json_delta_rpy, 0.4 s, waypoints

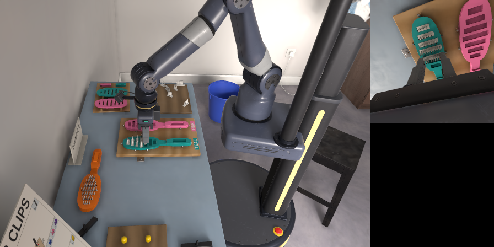R 430 285 53, 0 0 -100, 24 -97 0, 34. Base. Camera 237 1003 717, 7 -77 -63, -99 -15 8

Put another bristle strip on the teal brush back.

{"arm": {"position": {"x": -0.2, "y": -0.1, "z": -12.2}, "rotation": {"roll": 0.0, "pitch": 0.0, "yaw": -0.1}, "grip": 0.00}}
